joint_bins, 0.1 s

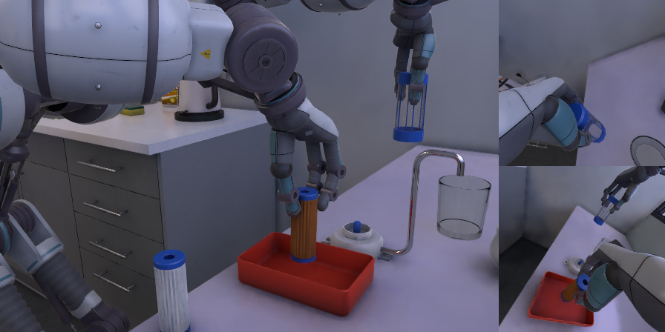R joints -34 128 63 95 125 -51 -33, 772 -211 137, 0 0 -100, 45 89 0, 28, tips 22 37 152, 31 87 154, 6 83 154. L joints 146 3 -127 44 104 -111 124, 913 127 257, 0 0 -100, 15 -99 0, 45, tips 21 -23 153, 30 -89 155, 5 -87 154. Torso joints 410. Camera 906 -807 367, -33 90 -28, 94 34 -2

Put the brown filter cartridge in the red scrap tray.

126 128 127 129 127 130 128 28 128 128 128 128 128 128 128 128 128 128 128 128 128 128 128 128 64 128 128 128 128 128 128 128 128 128 128
